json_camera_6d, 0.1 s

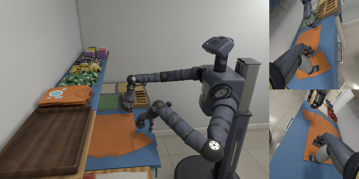R -22 146 1378, 3 91 40, -18 40 -90, 40, tips 15 20 124, 21 74 125, 4 75 125, -12 75 122, -28 77 109. L 71 231 1115, 0 91 40, 63 32 -71, 40, tips 15 -19 124, 21 -74 125, 4 -75 125, -12 -75 122, -28 -77 109. Base. Camera 1556, -2 -91 -41
{"right": {"position": [-0.022, 0.146, 1.378], "rotation": [0.983, 0.048, -0.175, -0.180, 0.403, -0.897], "gripper": 0.040, "thumb": [0.015, 0.020, 0.124], "index": [0.021, 0.074, 0.125], "middle": [0.004, 0.075, 0.125], "ring": [-0.012, 0.075, 0.122], "little": [-0.028, 0.077, 0.109]}, "left": {"position": [0.071, 0.231, 1.115], "rotation": [0.779, -0.254, 0.574, 0.627, 0.315, -0.712], "gripper": 0.040, "thumb": [0.015, -0.019, 0.124], "index": [0.021, -0.074, 0.125], "middle": [0.004, -0.075, 0.125], "ring": [-0.012, -0.075, 0.122], "little": [-0.028, -0.077, 0.109]}, "base": [0.000, 0.000, 0.000]}

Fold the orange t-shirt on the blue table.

{"right": {"position": [-0.025, 0.164, 1.386], "rotation": [0.994, 0.016, -0.105, -0.102, 0.406, -0.908], "gripper": 0.040, "thumb": [0.015, 0.019, 0.124], "index": [0.021, 0.074, 0.125], "middle": [0.004, 0.074, 0.125], "ring": [-0.012, 0.075, 0.122], "little": [-0.027, 0.077, 0.109]}, "left": {"position": [0.074, 0.265, 1.135], "rotation": [0.800, -0.254, 0.543, 0.600, 0.313, -0.737], "gripper": 0.040, "thumb": [0.015, -0.019, 0.124], "index": [0.021, -0.074, 0.125], "middle": [0.004, -0.075, 0.125], "ring": [-0.012, -0.074, 0.122], "little": [-0.028, -0.077, 0.109]}, "base": [0.000, 0.000, 0.000]}
